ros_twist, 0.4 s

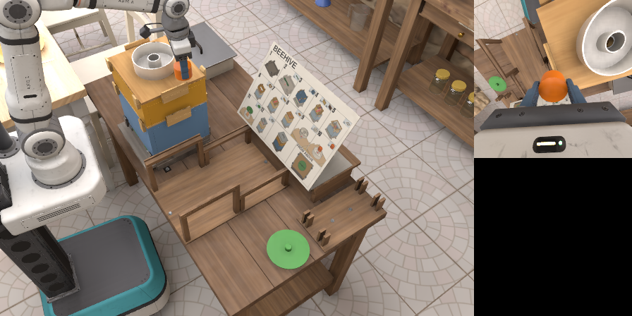R 500 18 423, 1 -1 -100, 11 99 -1, 53. Base. Camera 226 -966 1288, 25 56 -79, 91 -42 0

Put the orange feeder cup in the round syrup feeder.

twist: {linear: {x: -0.085, y: 0.219, z: 0.033}, angular: {x: 0.00, y: 0.00, z: 0.00}}
gripper: {position: 0.042}
cmd_vel: {linear: {x: 0.000, y: 0.000}, angular: {z: 0.000}}
